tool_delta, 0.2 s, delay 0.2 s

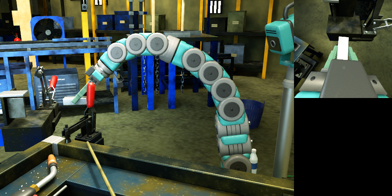R -265 305 1026, -70 71 -4, -3 3 100, 34. Camera 1235, 0 28 96, 100 1 0

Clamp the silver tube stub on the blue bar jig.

R545522556502501494466
